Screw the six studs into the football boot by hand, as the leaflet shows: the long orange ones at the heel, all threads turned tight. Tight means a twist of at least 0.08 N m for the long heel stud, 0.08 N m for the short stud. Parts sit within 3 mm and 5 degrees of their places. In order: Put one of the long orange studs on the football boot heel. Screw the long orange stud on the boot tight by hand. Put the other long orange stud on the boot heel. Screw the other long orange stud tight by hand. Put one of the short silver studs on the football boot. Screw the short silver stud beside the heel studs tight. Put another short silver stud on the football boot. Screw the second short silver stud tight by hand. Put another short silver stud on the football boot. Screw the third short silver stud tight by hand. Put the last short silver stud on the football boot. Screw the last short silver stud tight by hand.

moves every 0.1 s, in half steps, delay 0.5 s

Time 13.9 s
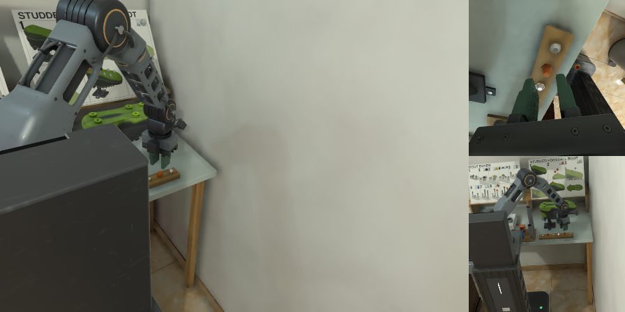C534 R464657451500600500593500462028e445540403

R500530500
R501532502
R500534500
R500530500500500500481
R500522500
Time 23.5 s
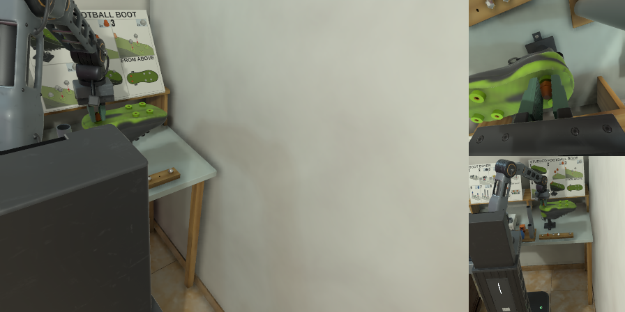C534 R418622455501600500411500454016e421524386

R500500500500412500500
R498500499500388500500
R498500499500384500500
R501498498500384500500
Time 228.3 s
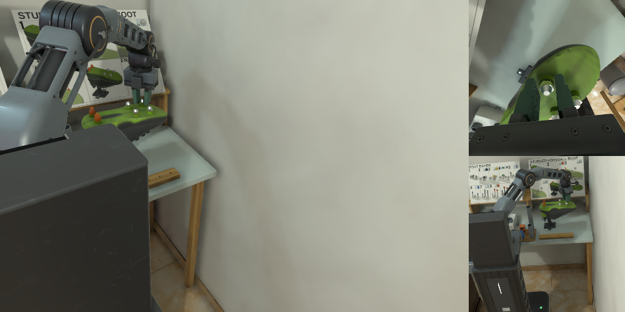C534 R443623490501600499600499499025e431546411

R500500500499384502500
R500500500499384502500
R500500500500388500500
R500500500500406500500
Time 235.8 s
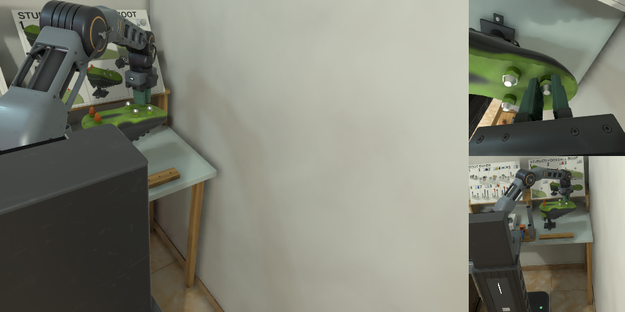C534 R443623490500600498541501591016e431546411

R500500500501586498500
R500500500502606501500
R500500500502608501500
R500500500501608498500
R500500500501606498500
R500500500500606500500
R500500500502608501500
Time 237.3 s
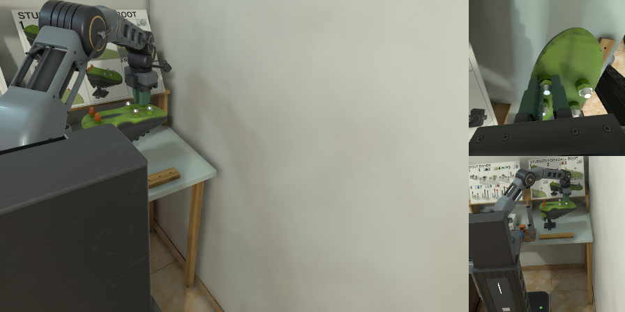C534 R443623490501600499571498430016e431546411

R502500499501608498500
R502500499500606500500
R502500499500594500500
R502500499501582498500
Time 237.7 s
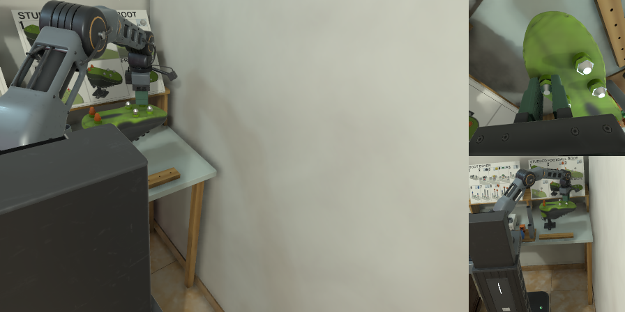C534 R443623490501600498512498401016e431546411

R502500499501566498500
R501500498500550500500
R500500500500530500500
hold
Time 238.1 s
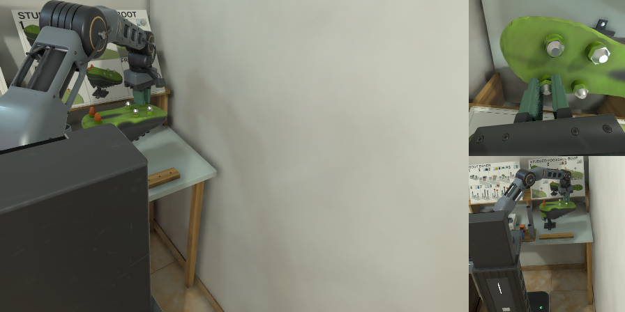C534 R443623491500600499439499421016e431546411

hold
hold
R500500500500500500510
R500500500500500500507
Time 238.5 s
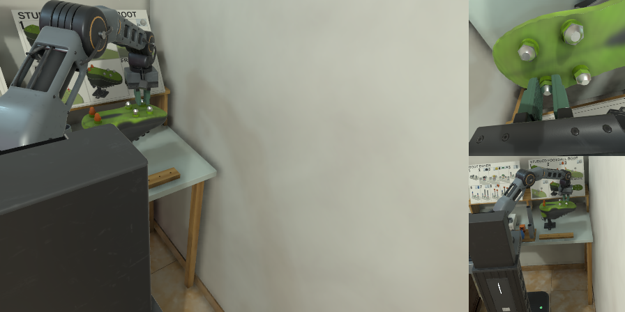C534 R443623490500600499409500458017e431546411

hold
hold
hold
hold
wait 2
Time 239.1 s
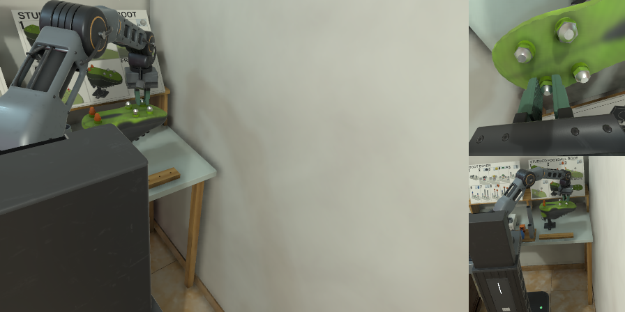C534 R443623490501600498407500462018e431546411

R500492500
R500482500502500501536
R500464500506500500500
R501448498511500497500
R500442494522500496500
R497446487535500495500
R495450474539500494500
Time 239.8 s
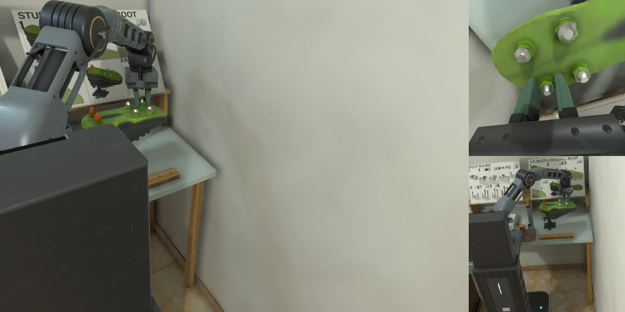C534 R443622490501600499407500462024e431546411

R494452463539500494500
R494456455539500494500
R493456450538500496500
R491458448534500497500
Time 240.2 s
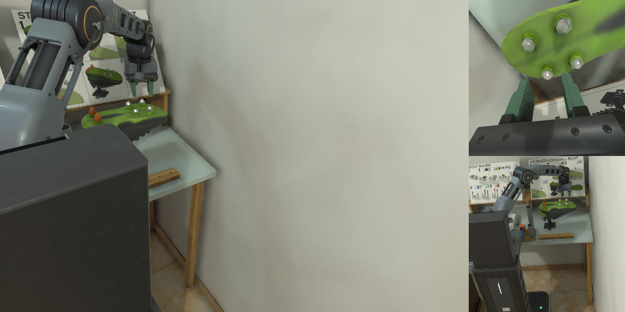C534 R443613490502600507407505463046e430539406

R493460450528500495500
R494470461519500497500
R497480474511500499500
R499492489504500499500
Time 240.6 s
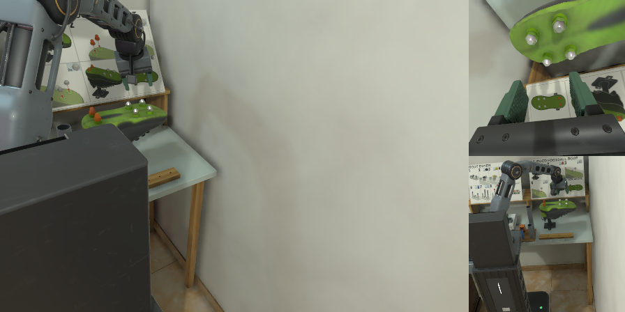C534 R442602482506592539408521467060e427522382

hold
hold
hold
hold
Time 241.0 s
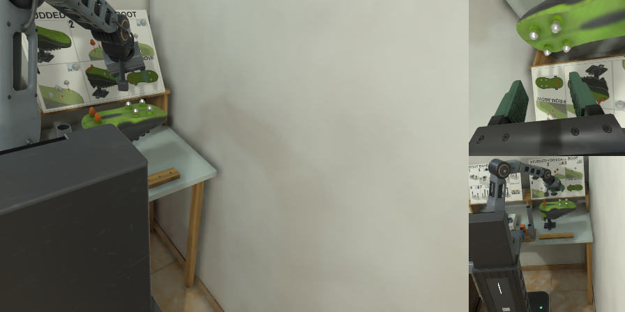C534 R440595472508583555409528471060e425516368

hold
hold
hold
hold
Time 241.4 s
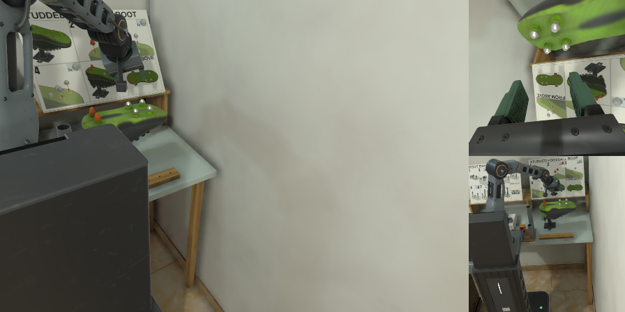C534 R440594472509582556409529471060e425516368

hold
hold
hold
hold
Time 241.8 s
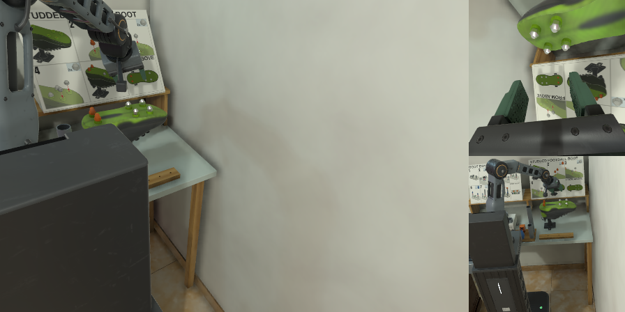C534 R440594472509583556409529471060e425516368

hold
hold
hold
hold
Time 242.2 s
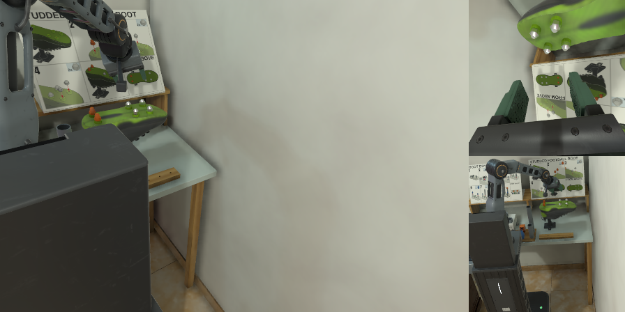C534 R440594472509583556409529471060e425516368

done
